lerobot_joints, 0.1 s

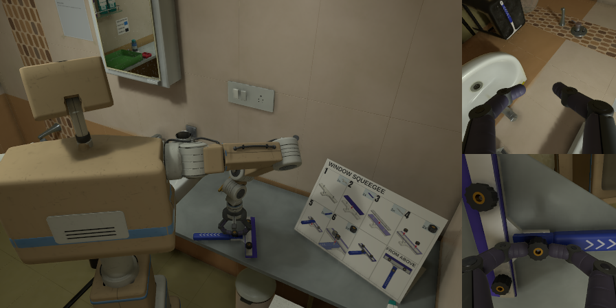R joints 62 81 -113 127 -47 -32 44, 154 -413 19, 0 0 -100, 18 98 0, 20, tips 0 -19 130, 0 17 130. L joints 19 46 -37 139 7 -86 -104, 452 286 270, 86 9 -51, 42 46 78, 35, tips 0 26 146, 0 -26 146. Torso joints 606. Base. Camera -799 -300 1076, 82 -9 -57, -11 -99 -1
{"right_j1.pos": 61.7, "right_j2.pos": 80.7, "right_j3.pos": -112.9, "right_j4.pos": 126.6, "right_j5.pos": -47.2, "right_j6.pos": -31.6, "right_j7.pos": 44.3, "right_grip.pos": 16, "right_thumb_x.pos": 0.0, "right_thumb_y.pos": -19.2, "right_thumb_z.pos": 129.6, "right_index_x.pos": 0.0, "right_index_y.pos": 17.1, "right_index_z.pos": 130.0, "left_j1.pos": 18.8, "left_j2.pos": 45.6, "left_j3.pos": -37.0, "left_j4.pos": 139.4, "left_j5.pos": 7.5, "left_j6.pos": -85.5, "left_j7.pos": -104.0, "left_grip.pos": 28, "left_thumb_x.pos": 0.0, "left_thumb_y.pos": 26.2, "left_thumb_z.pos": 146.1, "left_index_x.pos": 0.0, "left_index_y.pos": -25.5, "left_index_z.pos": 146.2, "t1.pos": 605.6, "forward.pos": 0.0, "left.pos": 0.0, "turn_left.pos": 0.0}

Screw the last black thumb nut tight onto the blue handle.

{"right_j1.pos": 66.9, "right_j2.pos": 75.7, "right_j3.pos": -116.4, "right_j4.pos": 127.1, "right_j5.pos": -50.3, "right_j6.pos": -32.2, "right_j7.pos": 51.0, "right_grip.pos": 4, "right_thumb_x.pos": 0.0, "right_thumb_y.pos": -2.2, "right_thumb_z.pos": 118.6, "right_index_x.pos": 0.0, "right_index_y.pos": -9.9, "right_index_z.pos": 112.0, "left_j1.pos": 18.8, "left_j2.pos": 45.3, "left_j3.pos": -36.8, "left_j4.pos": 139.5, "left_j5.pos": 8.1, "left_j6.pos": -85.8, "left_j7.pos": -104.9, "left_grip.pos": 28, "left_thumb_x.pos": 0.0, "left_thumb_y.pos": 26.4, "left_thumb_z.pos": 146.2, "left_index_x.pos": 0.0, "left_index_y.pos": -25.8, "left_index_z.pos": 146.2, "t1.pos": 604.4, "forward.pos": 0.0, "left.pos": -0.1, "turn_left.pos": 0.0}
